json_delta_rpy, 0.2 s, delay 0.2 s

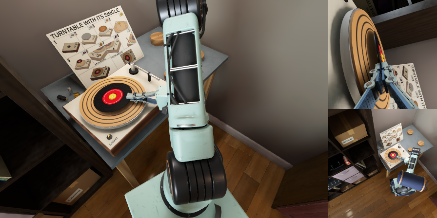R 440 5 935, 61 78 -11, 7 9 99, 1. Base. Head -29 53. Camera -15 99 1441, 52 -29 -80, -49 -87 0

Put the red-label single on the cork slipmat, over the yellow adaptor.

{"arm": {"position": {"x": 0.0, "y": 0.1, "z": 1.8}, "grip": 0.11}}
